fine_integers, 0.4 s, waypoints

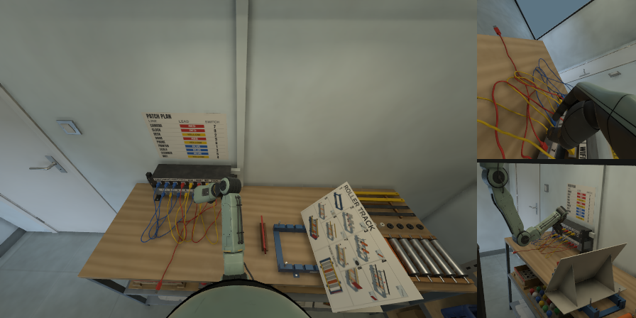R 616 172 172, 44 7 -89, -7 100 4, 7, tips 20 38 149, 21 75 150, 8 52 89, -13 48 80. Base. Head 0 41. Camera 114 1 901, 75 0 -66, 0 -100 0
61639,17190,17166,-803,26777,786,664,1970,3786,14876,2134,7505,15020,764,5215,8916,-1350,4835,7965,0,0,0,43,7221

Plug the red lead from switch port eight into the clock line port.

49682,24356,13484,26,31198,1032,1643,1943,3148,14871,1954,8170,15016,759,5209,8902,-1352,4824,7946,20,0,-4,41,7221
